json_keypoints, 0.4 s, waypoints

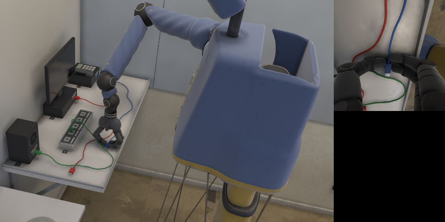R 532 -190 2, -1 4 -100, -100 -5 0, 10, tips 0 -20 158, 15 10 159, -15 15 160. Base. Camera 25 1228 1289, 14 -81 -57, -96 -25 13
{"arm": {"points": [532.7, -195.5, 122.0, 547.0, -189.5, 2.0, 516.8, -191.1, 2.2], "thumb": [0.0, -20.1, 158.3], "index": [15.2, 9.8, 159.5], "middle": [-15.2, 15.5, 160.3]}, "base": [0.0, 0.0, 0.000]}

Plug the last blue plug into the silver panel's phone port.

{"arm": {"points": [532.5, -195.8, 120.7, 545.7, -189.7, 0.8, 517.9, -191.1, 0.9], "thumb": [0.0, -20.3, 158.4], "index": [15.2, 4.8, 160.4], "middle": [-15.2, 15.5, 160.4]}}
